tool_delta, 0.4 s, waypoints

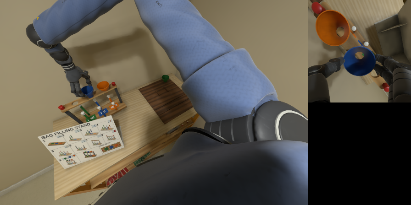R -481 529 509, 0 100 -1, -8 -1 -100, 82, tips 0 -54 176, 15 50 178, -15 50 178. Base. Head -31 53. Camera 866, 0 80 60, 100 0 0

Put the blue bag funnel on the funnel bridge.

R500500510500500500485t500507499i500494499m500494500 B500500500
